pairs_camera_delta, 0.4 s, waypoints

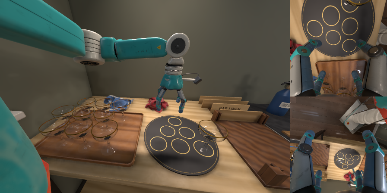R 282 -45 -43, 0 91 42, -74 -28 61, 126, tips 0 -73 123, 72 0 123, 0 72 123, -72 0 123. L 100 31 403, 0 90 43, 57 35 -74, 99, tips 0 56 123, 56 0 123, 0 -56 123, -56 0 123. Head 42 25. Camera 380, 0 -91 -42

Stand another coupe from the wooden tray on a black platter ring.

R: position x=+0 y=+0 z=+0 ring ring_x=+0 ring_y=+0 ring_z=+0 | L: position x=-129 y=-26 z=+60 rotation rx=-0.2 ry=+3.6 rz=+2.0 grip=+1 thumb thumb_x=+0 thumb_y=+1 thumb_z=+0 index index_x=+0 index_y=+0 index_z=+0 middle middle_x=+0 middle_y=+0 middle_z=+0 ring ring_x=+0 ring_y=+0 ring_z=+0
